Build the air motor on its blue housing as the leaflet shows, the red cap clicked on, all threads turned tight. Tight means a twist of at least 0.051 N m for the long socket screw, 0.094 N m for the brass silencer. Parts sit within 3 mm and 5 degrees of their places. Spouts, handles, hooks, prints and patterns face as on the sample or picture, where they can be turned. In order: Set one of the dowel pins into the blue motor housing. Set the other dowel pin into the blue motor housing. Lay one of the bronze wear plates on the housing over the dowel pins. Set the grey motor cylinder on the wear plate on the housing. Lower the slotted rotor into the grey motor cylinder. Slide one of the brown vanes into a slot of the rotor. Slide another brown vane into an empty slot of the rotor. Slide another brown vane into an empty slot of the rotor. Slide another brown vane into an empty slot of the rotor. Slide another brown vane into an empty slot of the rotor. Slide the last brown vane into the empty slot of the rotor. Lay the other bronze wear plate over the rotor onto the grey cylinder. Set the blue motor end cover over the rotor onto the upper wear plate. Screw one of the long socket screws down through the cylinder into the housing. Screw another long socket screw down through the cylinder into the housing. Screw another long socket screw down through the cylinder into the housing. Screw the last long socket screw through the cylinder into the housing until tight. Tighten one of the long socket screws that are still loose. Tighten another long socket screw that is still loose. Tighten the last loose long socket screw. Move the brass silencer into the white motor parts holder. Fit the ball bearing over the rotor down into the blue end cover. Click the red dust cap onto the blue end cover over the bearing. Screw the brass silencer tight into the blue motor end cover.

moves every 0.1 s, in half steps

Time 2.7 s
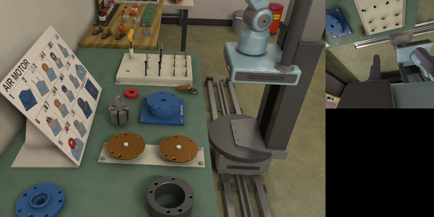C536 R524568520500600499505501600072e578519583

hold
B500502500
B500508500
B500516500
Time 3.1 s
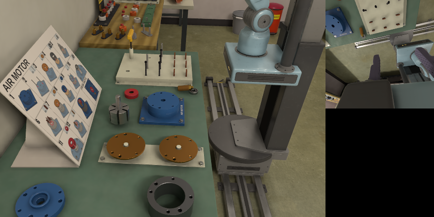C536 R524568518500600499505501600072e578519581

B500525500
B499532500
B499539499
B500545499
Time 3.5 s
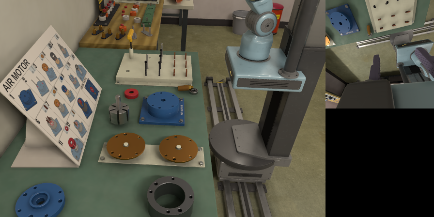C536 R524568504500600499505501600072e577519568

B500552499
B499557500
B499560500
B500563499
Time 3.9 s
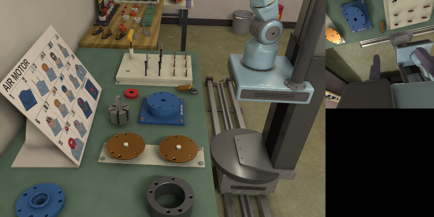C536 R522568478500600499505501600072e576519544

B499566499
B499568499
B499568499
B499567499
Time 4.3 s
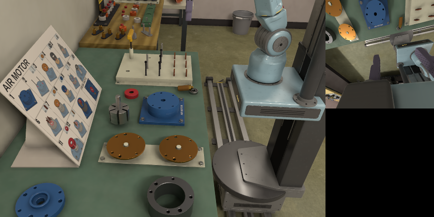C536 R520568448500600499506501600072e575519514

B499565500
B499563500
B499559499
B499555499
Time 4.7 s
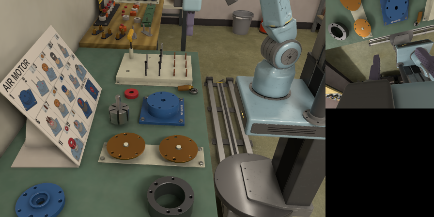C536 R519568421500600499506501600072e573519486

B499550499
B499544500
B500538500
B500531500
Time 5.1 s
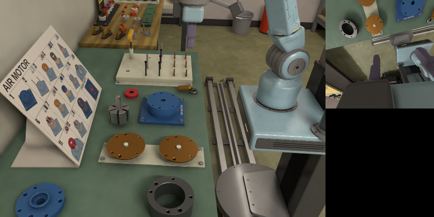C536 R518568402500600499506501600072e572519466

B499524499
B499516499
B500508500
hold
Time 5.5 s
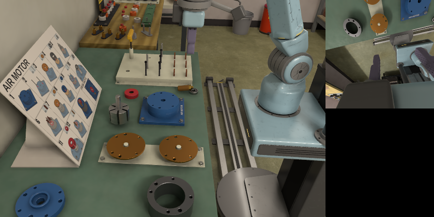C536 R518568397500600499506501600072e572519458

hold
hold
hold
R500502503500500500460
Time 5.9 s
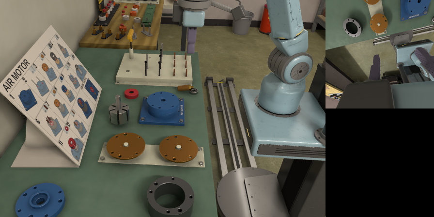C536 R518568397500600499506501600072e572519459

R496508520500500500460
R490516539500502500460
R483528562500502500460
R480536581500502500468
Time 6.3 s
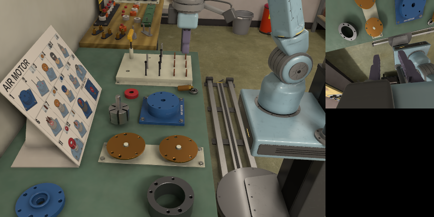C536 R515573407500600499507501600031e574518463

R478538589500504500500
R477538591
R477540591500504500500
R478540592
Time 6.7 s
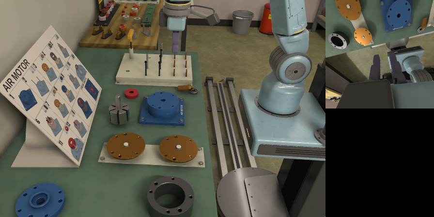C536 R510582427500600499510501599020e578516470

R477540594500504500500
R476540593
R478540589502502501500
R480540591502504501500
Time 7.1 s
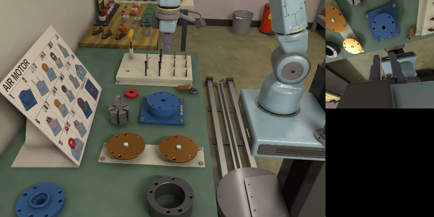C536 R505591448499600499512501599020e578516475

R477542594501504498500
R476542593501504498500
R477540591
R480538591500502500500e479512540
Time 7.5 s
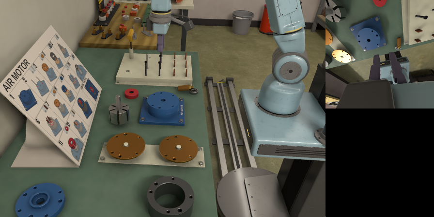C536 R499600468500600499515501599020e574517481

R477540591500504500500
R477540591
R477540591502504501500
R477540591
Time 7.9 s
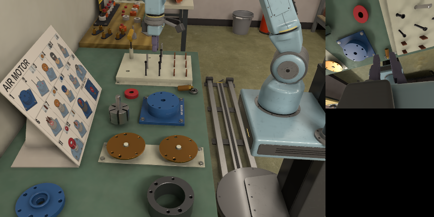C536 R494609489500600500518500598020e568521490

R477542594500504500500
R477540591500504500500
R478540589
R479536585500502500500
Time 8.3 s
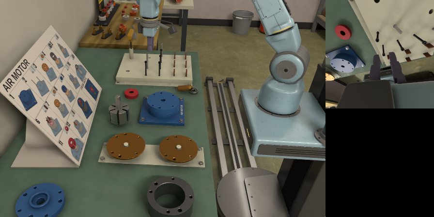C536 R489618509500600499519501598020e561527500

R483530572500504500500
R487522549
R492514530
R496510520
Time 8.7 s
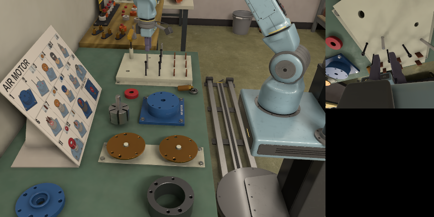C536 R486623519500600499521501598020e557532506

R498504509
hold
hold
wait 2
R498516499
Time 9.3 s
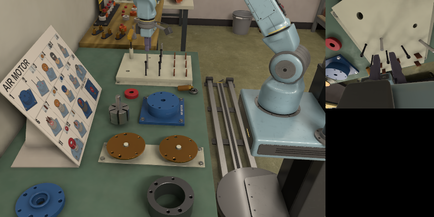C536 R486623520500600499521501598020e557533507

R497532500500502503500
R496538502
R497536500
R499528502
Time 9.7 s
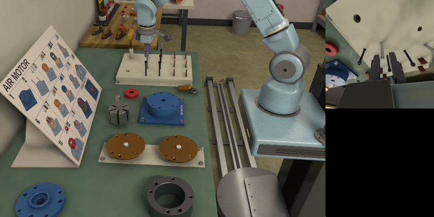C536 R486631520499600499522501598020e554536508

R500516503
R500508503
hold
hold
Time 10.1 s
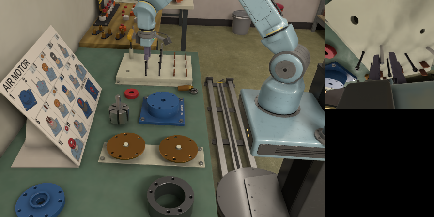C536 R485633520499600499522501598020e553537509

R500498500500500500480
hold
hold
hold
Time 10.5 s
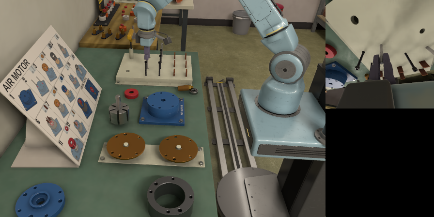C536 R485633521499600499522501598007e553536509

hold
hold
hold
hold
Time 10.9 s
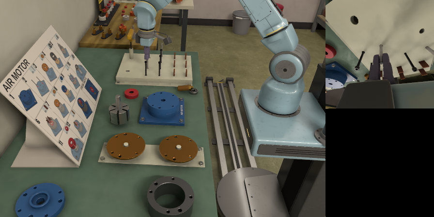C536 R485633521499600500522501598006e553536509

R500482500e510494504
R501460498e518486500
R501440498
R501432498
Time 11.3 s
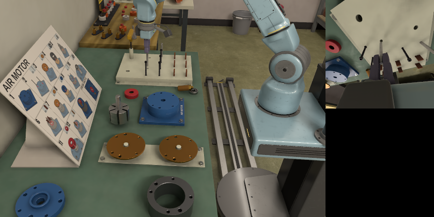C536 R486623520499600500522501598006e556534508

R501420496
R502416489
R505434467
R509460447
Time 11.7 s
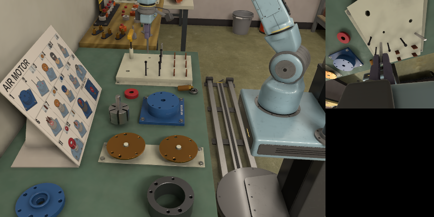C536 R487607515498600499522501598006e562528503

R513488424
R515506410
R517514401
R517516401
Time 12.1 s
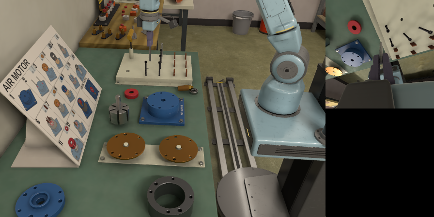C536 R490609495499600500522501598006e565524494

R517518401
R515516400
R515516400e498496469
R517516401e496498470
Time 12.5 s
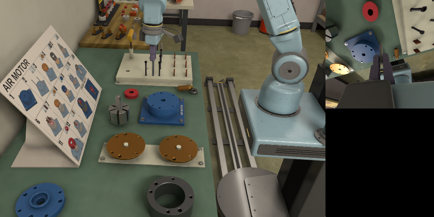C536 R494613473499600499522501598006e565522486

R518518399
R517516398
R515516400
R517516407
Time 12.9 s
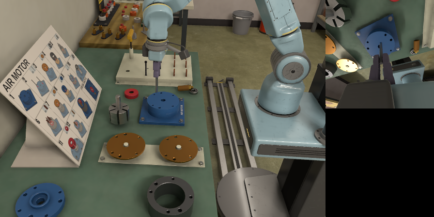C536 R498616451499600499522501598006e563522478

R514512422
R509508441
R504506464
R504504480
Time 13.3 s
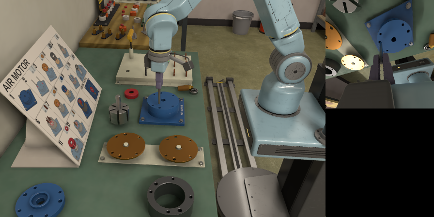C536 R500618439499600499522501598006e562523472

R502500491500502500500
hold
hold
hold
hold
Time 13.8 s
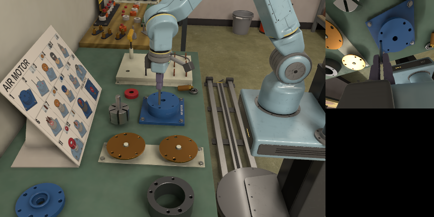C536 R500618439499600499523501597006e561523472

R500512500
R500524500502498501500
R500526500
R500522500
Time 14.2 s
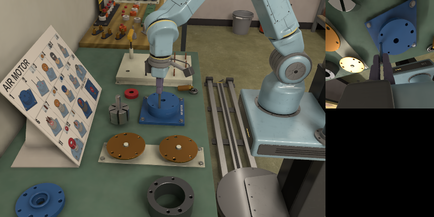C536 R500622438498600500522500598006e560525471

R499522502
R499524502
R499526502
R499526502
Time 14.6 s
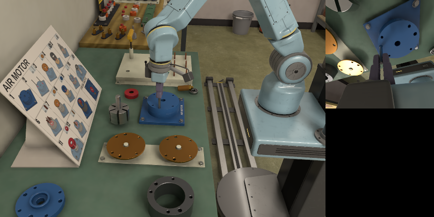C536 R500626439498600500522500598007e557526471

R500526500
R500530500
R500528500
hold
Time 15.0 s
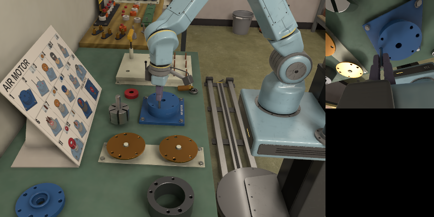C536 R500629439498600500522500598007e556527471

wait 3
R500508500500500500500
R499502502500500500510
R497500500500500500509
hold
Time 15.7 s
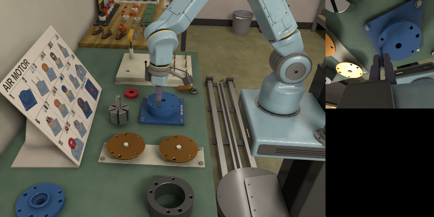C536 R500629439498600500522500598013e556527471

R500500500
hold
hold
R500482497
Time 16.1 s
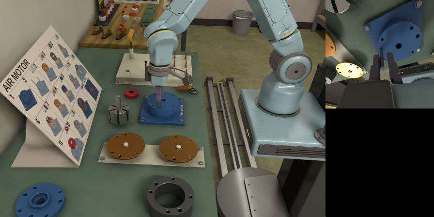C536 R500629439498600500522500598015e556527470

R500464497
R502444501
R501436514500502500504
R501460548500504500500e528484529
